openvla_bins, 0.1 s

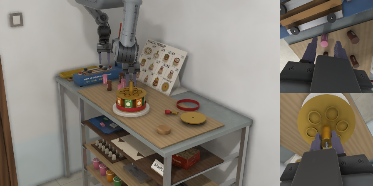R -49 -54 2137, -1 93 38, -100 2 -7, 27. L -237 -211 2553, -1 92 38, 99 -3 10, 45. Base. Camera 935, 1 -92 -38

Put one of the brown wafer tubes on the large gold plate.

128 128 128 128 129 128 100 128 128 128 128 128 128 122 128 128 128
